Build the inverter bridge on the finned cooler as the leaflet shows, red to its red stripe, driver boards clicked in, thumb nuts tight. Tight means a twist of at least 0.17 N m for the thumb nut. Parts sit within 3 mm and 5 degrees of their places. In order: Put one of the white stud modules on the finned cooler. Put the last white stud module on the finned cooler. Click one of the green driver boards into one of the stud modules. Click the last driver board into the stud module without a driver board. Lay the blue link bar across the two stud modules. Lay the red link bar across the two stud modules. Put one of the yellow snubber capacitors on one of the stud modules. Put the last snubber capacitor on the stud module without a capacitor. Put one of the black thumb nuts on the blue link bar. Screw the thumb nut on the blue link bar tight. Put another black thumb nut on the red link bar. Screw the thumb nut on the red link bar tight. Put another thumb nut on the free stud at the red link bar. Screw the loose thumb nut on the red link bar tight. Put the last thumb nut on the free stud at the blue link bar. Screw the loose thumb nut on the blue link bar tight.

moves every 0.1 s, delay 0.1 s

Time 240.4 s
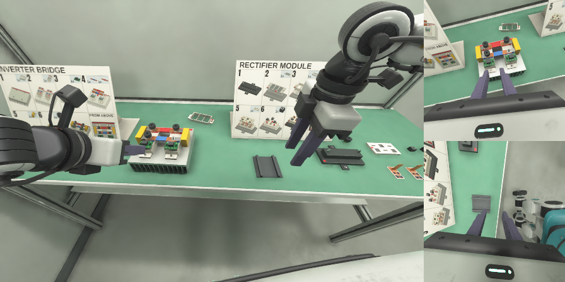C548 R552578310500600500490500400045e620513277 L445581318509577564599500486032e370540247

hold
R512503506500503500500
R525506513500505500500
R536509519500507500500
R543511523500510500500
R545512524500510500500
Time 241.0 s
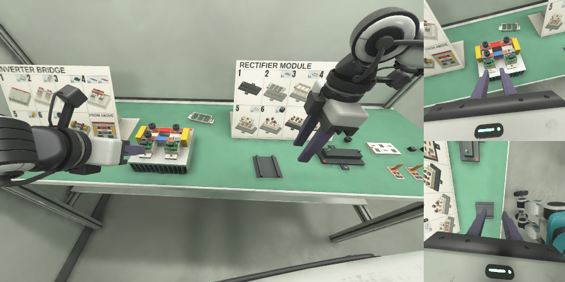C548 R562581315500600500483500401045e624518273 L445581318509577564599500486032e370540247

R546511524500510499500
R546511524500510499500
R546511525501510499500
R546511525501510499500e503503495
R545511524501510499500e501500498
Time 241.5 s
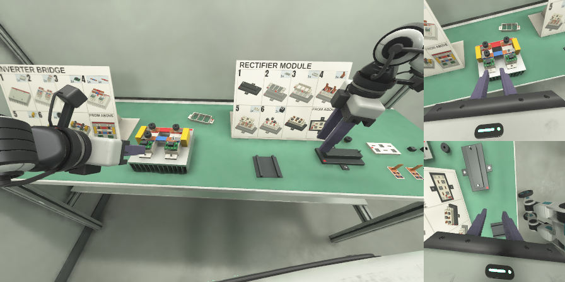C548 R587587329499600499464499407045e629524267 L445581318509577564599500486032e370540247

R545511525501510499500
R546511525501510499500
R545511526501510499500
R545511525501510499500
R545511525501510499500
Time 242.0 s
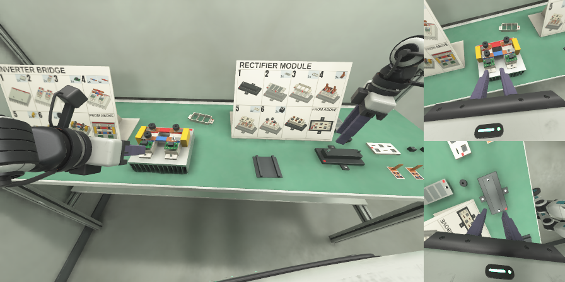C548 R613593342499600499447499415045e628525269 L445581318509577564599500486032e370540247

R544511525501510499500
R540511524501509499500
R536511522501508499500
R528514517501506499500
R516520511501504499500
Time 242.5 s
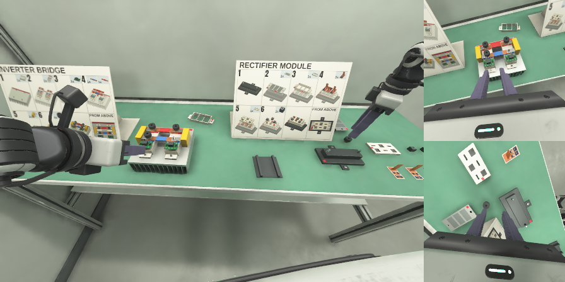C548 R636600354499600499433499426045e619527282 L445581318509577564599500486032e370540247

R507519506
R502509503
hold
hold
hold
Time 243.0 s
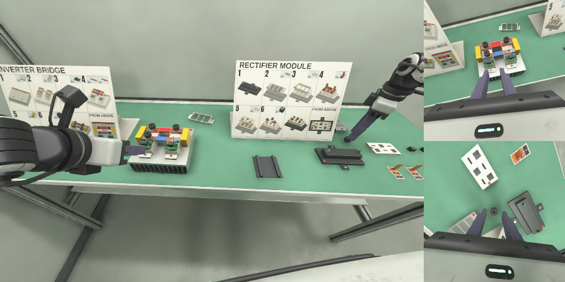C548 R641606357500600500430500429045e615531287 L445581318509577564599500486032e370540247

hold
hold
R499500501
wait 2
R500500501
hold
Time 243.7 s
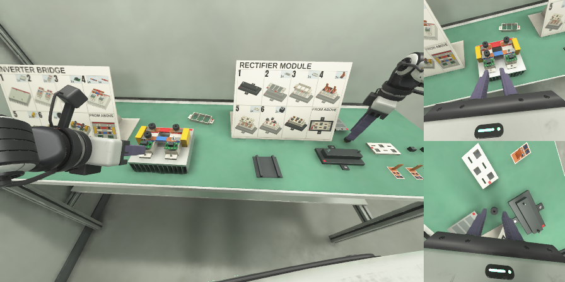C548 R640606358500600500430500429045e615531287 L445581318509577564599500486032e370540247

R500501500
R501506500
R501512500
R500515500
R500514500
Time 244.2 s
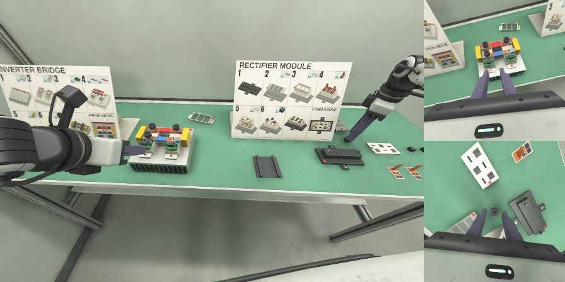C548 R641609358500600500430500429045e614533288 L445581318509577564599500486032e370540247

R500509500
hold
hold
R500500500500500500467
hold
hold
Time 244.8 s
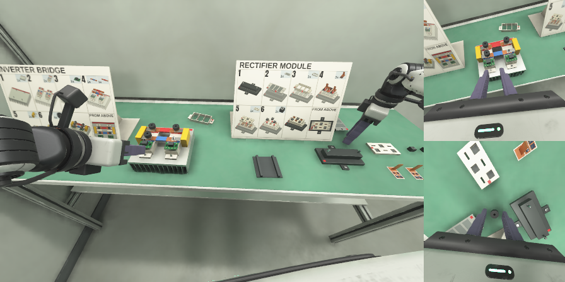C548 R641613358500600500430500429045e614534289 L445581318509577564599500486032e370540247

hold
hold
hold
R500499500
R500488500
R498475500500499500500
